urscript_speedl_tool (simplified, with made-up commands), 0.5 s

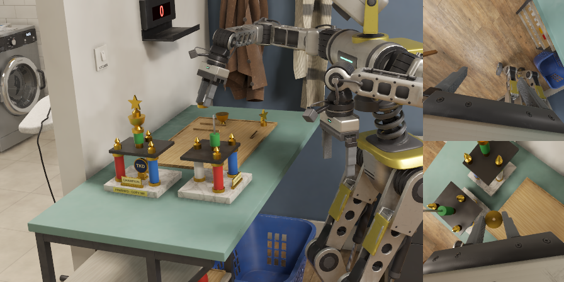R -54 556 1933, -37 91 -21, -51 0 86, 37. L 274 564 1387, 0 100 0, -26 0 96, 110. Base. Camera 793, -2 34 94, 100 5 0

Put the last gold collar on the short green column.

right: speedl(in_tool([0.105, -0.206, -0.057, 0.00, 0.00, 0.00]), a=5)
right: rq_move(255)
left: speedl(in_tool([0.000, 0.000, 0.000, 0.00, 0.00, 0.00]), a=5)
left: rq_move(0)
set_base([0.000, 0.000, 0.000])
